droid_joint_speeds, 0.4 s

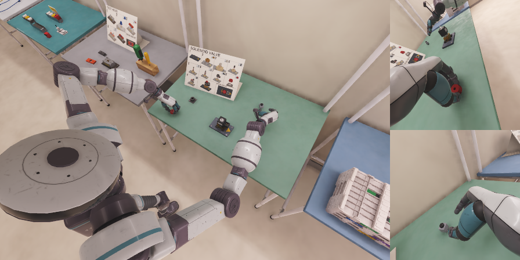R joints 64 3 -45 59 7 -36 97, 976 142 927, 40 71 -58, 87 -49 0, 28, tips 21 25 153, 22 91 155, 9 54 93. L joints 82 97 -100 110 115 -28 -54, 448 531 873, -1 0 -100, -73 68 1, 23, tips 21 -38 153, 33 -81 154, 9 -82 154. Torso joints 526. Base. Camera 298 -295 1996, 17 46 -87, 87 -49 -9

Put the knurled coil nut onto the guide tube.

[0.00, 0.00, 0.00, -0.01, 0.00, 0.01, 0.00, 0.77, 0.000, 0.000, 0.000, 0.000, 0.000, 0.000, 0.000, 0.000, 0.000, -0.05, 0.02, 0.28, 0.25, -0.74, 0.00, 1.15, 0.93, 0.000, 0.000, 0.000, 0.000, 0.000, 0.000, 0.000, 0.000, 0.000, 0.000, 0.000, 0.000, 0.000]
